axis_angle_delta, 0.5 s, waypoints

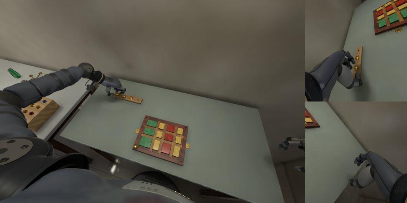R 358 -443 164, 0 0 -100, 94 35 0, 54, tips 15 12 124, 24 81 126, 6 81 126, -10 40 66, -21 39 59. L 517 366 73, -1 -1 -100, -48 88 0, 20, tips 17 -23 106, 17 -71 108, 6 -44 74, -10 -40 66, -22 -39 59. Base. Camera 121 21 634, 58 17 -80, 28 -96 0

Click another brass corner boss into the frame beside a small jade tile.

right thumb: 0.0 0.0 0.0; index: 0.0 0.0 0.0; middle: 0.0 0.0 0.0; ring: 0.0 0.0 0.0; little: -0.1 0.0 0.0
left position: 4.4 3.6 -3.5; rotation: 0.04 -0.04 1.00 15.7; gripper: 2.0; thumb: 0.0 0.1 0.0; index: 0.0 0.0 0.0; middle: 0.0 0.0 0.0; ring: 0.0 -0.1 0.0; little: 0.1 0.0 -0.1
base: 0.0 0.0 0.0
